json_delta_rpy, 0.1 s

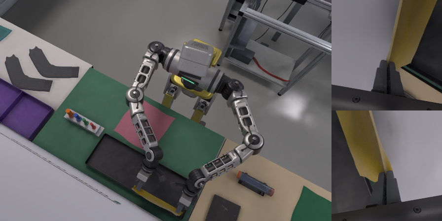R 676 46 173, 69 0 -72, 72 0 69, 2. L 673 256 172, 69 1 -72, -72 0 -69, 3. Base. Camera 713 153 1382, -34 -14 -93, -48 87 4

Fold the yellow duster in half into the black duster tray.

{"right": {"grip": 0.05}, "left": {"grip": 0.05}}
